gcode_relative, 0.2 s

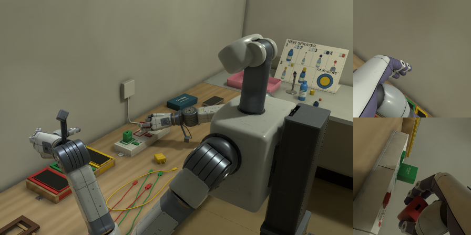R 645 -300 83, 92 -10 -37, 16 98 12, 28, tips 17 23 124, 24 63 124, 3 70 125, -10 41 57, -21 41 52. L 537 296 344, 47 -86 -21, -86 -50 12, 96, tips 15 12 123, 21 -106 124, 4 -106 125, -13 -107 122, -28 -104 102. Base. Camera -273 967 894, 46 -77 -44, -85 -53 5

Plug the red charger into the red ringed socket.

T1 G91 G1 X1.5 Y0.4 Z3.4 A5.1 B1.0 C-6.3 S13.8
T1 M100 (little) -0.2 0.5 -0.9
